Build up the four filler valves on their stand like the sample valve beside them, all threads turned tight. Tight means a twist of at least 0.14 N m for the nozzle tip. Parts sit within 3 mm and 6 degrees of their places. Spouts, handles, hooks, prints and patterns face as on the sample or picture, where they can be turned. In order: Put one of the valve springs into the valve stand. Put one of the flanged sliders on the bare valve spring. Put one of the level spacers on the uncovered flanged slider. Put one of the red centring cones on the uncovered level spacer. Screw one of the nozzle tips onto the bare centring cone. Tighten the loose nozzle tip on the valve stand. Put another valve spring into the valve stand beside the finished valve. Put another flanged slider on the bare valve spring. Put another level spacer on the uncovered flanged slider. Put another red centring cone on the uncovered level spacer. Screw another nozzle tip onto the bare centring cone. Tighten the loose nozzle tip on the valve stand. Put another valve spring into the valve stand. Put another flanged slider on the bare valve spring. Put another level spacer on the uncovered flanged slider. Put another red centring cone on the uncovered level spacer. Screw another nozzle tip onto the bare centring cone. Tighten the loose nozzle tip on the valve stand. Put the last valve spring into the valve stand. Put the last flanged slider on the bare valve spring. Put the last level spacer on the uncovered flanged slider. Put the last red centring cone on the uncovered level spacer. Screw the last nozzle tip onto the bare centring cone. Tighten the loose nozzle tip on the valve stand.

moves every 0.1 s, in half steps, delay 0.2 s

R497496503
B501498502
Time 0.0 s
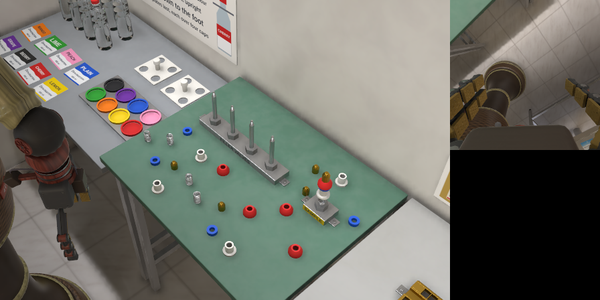C547 R417729410500600500509500400132e352584445

B505493508
B511486516
B517478524
B523471531
B528465538
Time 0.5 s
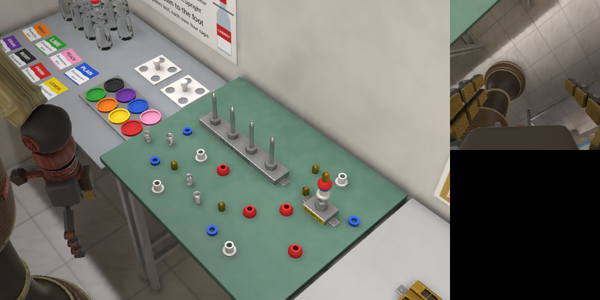C547 R422728411500600500512500401132e355584443

B532460544
B536456549
B539452553
B542450556
B543448558
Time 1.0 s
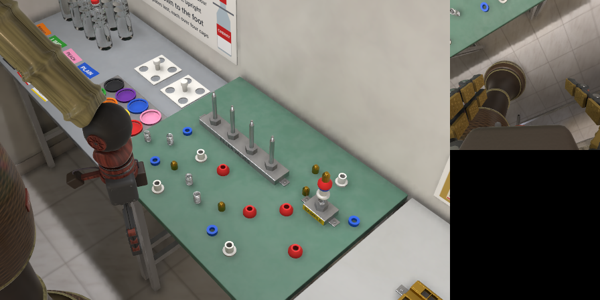C547 R449729412499600500528500404132e376584435

B544447559
B544448559
B542449557
B540452554
B537455551
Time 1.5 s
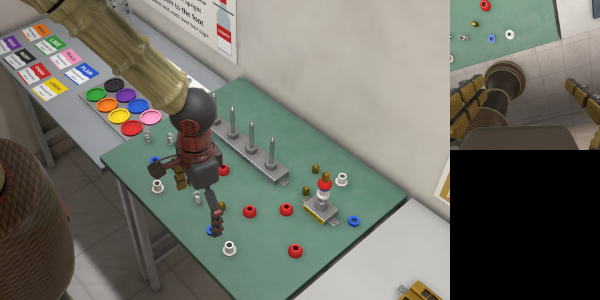C547 R487729423499600500549500413132e413584428

B534459546
B529464540
B524470533
B519476526
B513483518
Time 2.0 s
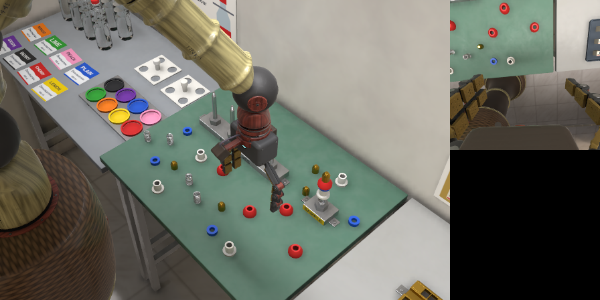C547 R511729436499600500562500422132e437584429

B507490510
hold
R496496499
hold
hold
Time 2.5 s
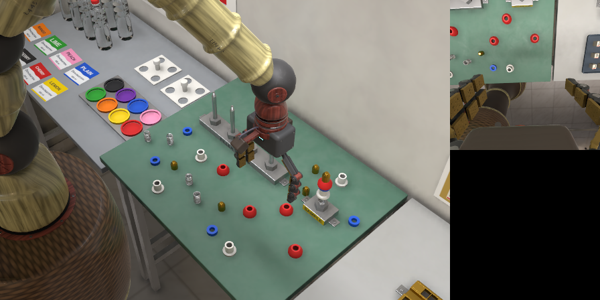C547 R516728439499600500565500424132e442584429

hold
R500500500
R496508499e504512501
R494520500e503526503
R493534501e504540501
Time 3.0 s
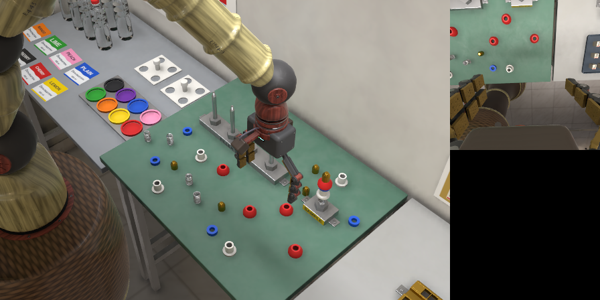C547 R516729439499600500565500424132e443585429

R496542501e508548503
R497550500e511550503
R499546499e508548503
R497538500e504546501
R497538500e504546501
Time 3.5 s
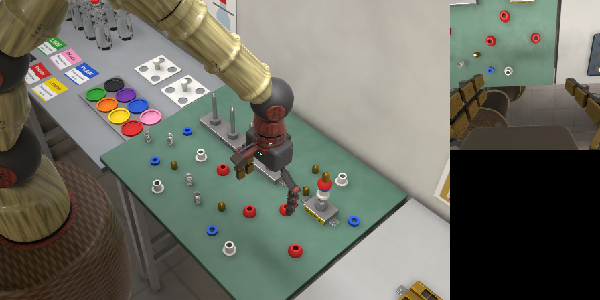C547 R516740439499600500565501424132e444594430

R496540501e506546503
R496538501e506546503
R497536500e504544501
R497536500e504544501
R497540500e506546503
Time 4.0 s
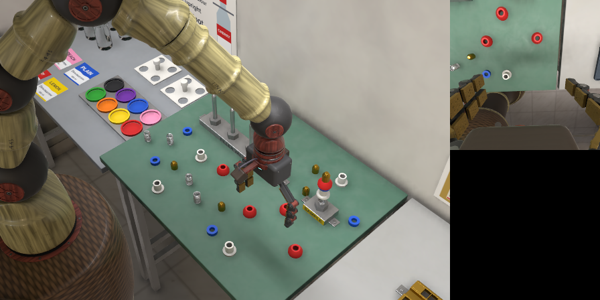C547 R516753439499600500565500424132e444607430

R497540500e506546503
R497538500e504544501
R497534500e504542501
R497532500e503540503
R497526500e499538501
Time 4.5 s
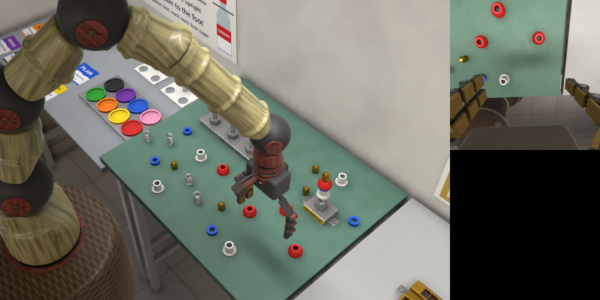C547 R516762439499600500565500424132e444616430

R497514500e499528501
hold
hold
hold
hold
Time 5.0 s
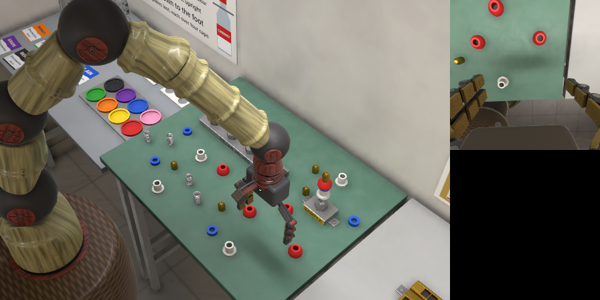C547 R516767439499600500565500424132e443623429

hold
R483496517500500500460
R466496536500500497460
R447494563500500497460
R433492583
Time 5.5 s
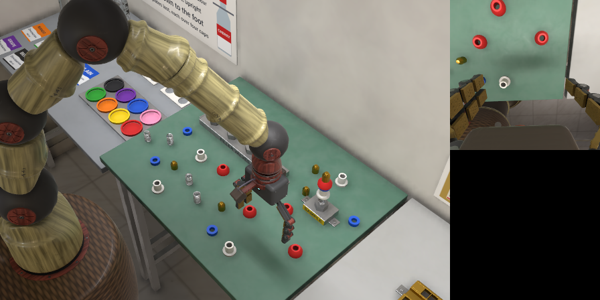C547 R513767442500600500565500424132e441622431

R426492590
R426494590
R426496590503500503460
R426496590503500503460
R426498590503500503460
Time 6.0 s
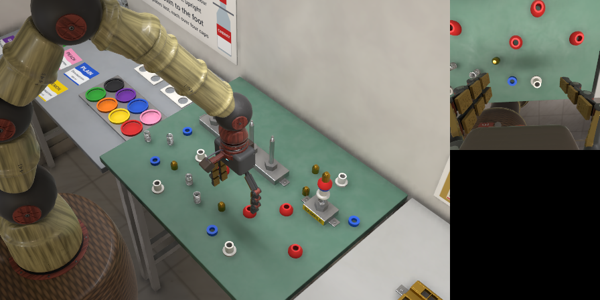C547 R495766465501600499565499424110e430619439

R426500590501500501460
R426502590501500501460
R427502591504500501460
R427502591504500501465
R426504590
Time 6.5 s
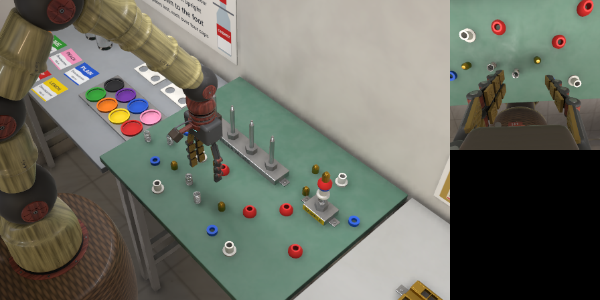C547 R478767486501600499565498424068e423618446

R427508588
R427510588
R427512588
R427514588
R429516587
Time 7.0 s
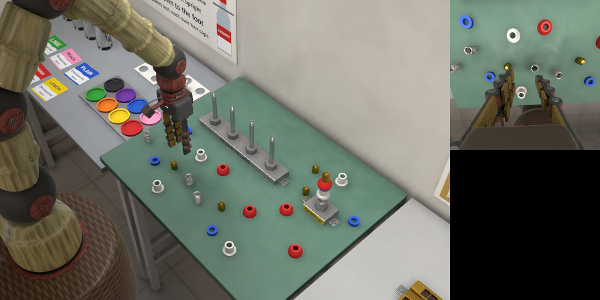C547 R460769510501600499565499424038e418619456

R430520586
R430526586
R431532584
R434542581
R441550574
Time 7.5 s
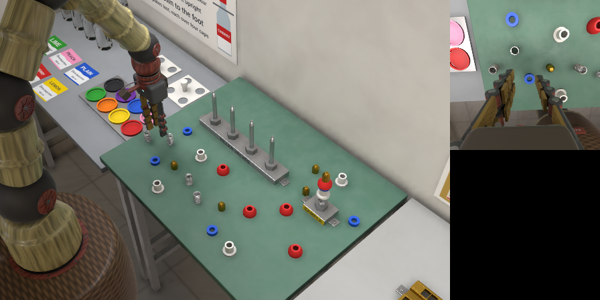C547 R441775534501600499565499424038e413624471

R457550553
R476542529
R491524508
R499508499
hold
